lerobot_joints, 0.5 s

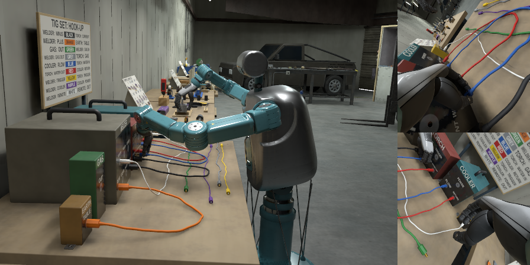R joints 118 72 -73 126 81 -86 36, 488 -295 1013, 4 -14 -99, 96 27 0, 30, tips 15 24 124, 23 69 125, 6 69 126. L joints 89 22 -64 67 93 -72 -55, 639 74 853, 15 0 -99, 0 100 0, 10, tips 15 -32 124, 23 -57 125, 8 -57 125. Torso joints 171. Base. Camera 332 1782 1324, 4 -98 -21, -100 -4 3
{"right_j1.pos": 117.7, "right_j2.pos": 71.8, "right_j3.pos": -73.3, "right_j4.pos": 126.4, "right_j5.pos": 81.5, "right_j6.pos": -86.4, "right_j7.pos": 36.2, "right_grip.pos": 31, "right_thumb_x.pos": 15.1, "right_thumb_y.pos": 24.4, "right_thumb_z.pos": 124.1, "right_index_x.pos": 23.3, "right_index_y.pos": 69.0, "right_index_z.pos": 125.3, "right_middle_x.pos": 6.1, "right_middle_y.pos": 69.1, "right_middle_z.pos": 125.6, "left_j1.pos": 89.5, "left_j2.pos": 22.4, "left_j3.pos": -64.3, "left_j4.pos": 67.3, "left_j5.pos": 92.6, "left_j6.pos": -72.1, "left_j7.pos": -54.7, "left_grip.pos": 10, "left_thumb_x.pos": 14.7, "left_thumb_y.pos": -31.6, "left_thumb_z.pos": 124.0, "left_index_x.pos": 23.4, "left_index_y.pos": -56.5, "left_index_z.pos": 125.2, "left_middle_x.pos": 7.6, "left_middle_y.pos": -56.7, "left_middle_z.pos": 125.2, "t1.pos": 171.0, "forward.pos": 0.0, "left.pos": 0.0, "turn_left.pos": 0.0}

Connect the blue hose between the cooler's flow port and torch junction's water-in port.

{"right_j1.pos": 117.7, "right_j2.pos": 71.7, "right_j3.pos": -73.3, "right_j4.pos": 126.2, "right_j5.pos": 81.4, "right_j6.pos": -86.3, "right_j7.pos": 36.2, "right_grip.pos": 31, "right_thumb_x.pos": 15.3, "right_thumb_y.pos": 23.9, "right_thumb_z.pos": 124.1, "right_index_x.pos": 23.2, "right_index_y.pos": 69.0, "right_index_z.pos": 125.3, "right_middle_x.pos": 6.0, "right_middle_y.pos": 69.2, "right_middle_z.pos": 125.6, "left_j1.pos": 90.0, "left_j2.pos": 21.0, "left_j3.pos": -64.0, "left_j4.pos": 63.2, "left_j5.pos": 92.7, "left_j6.pos": -72.2, "left_j7.pos": -57.8, "left_grip.pos": 0, "left_thumb_x.pos": 16.6, "left_thumb_y.pos": -58.3, "left_thumb_z.pos": 113.1, "left_index_x.pos": 20.8, "left_index_y.pos": -42.7, "left_index_z.pos": 120.0, "left_middle_x.pos": 6.0, "left_middle_y.pos": -44.8, "left_middle_z.pos": 119.3, "t1.pos": 171.0, "forward.pos": 0.0, "left.pos": 0.0, "turn_left.pos": 0.0}
